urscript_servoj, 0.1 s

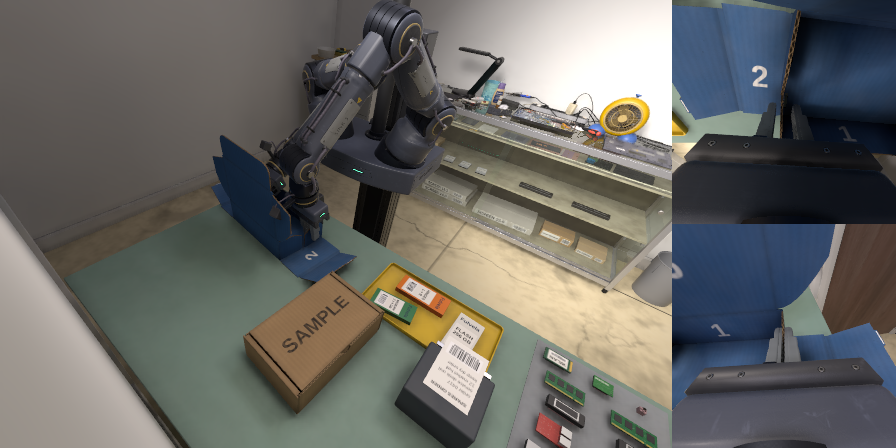R joints -60 88 -45 124 29 -51 37, 505 -116 873, 89 -12 -43, -13 -99 0, 2. L joints -20 57 -15 89 -8 51 10, 469 111 862, -20 3 -98, -13 -99 0, 22. Torso joints 567. Base. Camera 958 497 1405, -66 -42 -63, -60 80 10
servoj([-1.0445, 1.5384, -0.7900, 2.1640, 0.5012, -0.8892, 0.6525]) # right
rq_move(250) # right
servoj([-0.3530, 0.9993, -0.2669, 1.5547, -0.1359, 0.8845, 0.1771]) # left
rq_move(204) # left
set_torso([0.567])
set_base([0.000, 0.000, 0.0000])

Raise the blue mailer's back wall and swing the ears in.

servoj([-1.0463, 1.5715, -0.7835, 2.1562, 0.5341, -0.9157, 0.6548]) # right
rq_move(255) # right
servoj([-0.3663, 0.9726, -0.2733, 1.5839, -0.1424, 0.8539, 0.1848]) # left
set_base([0.000, 0.000, -0.0002])
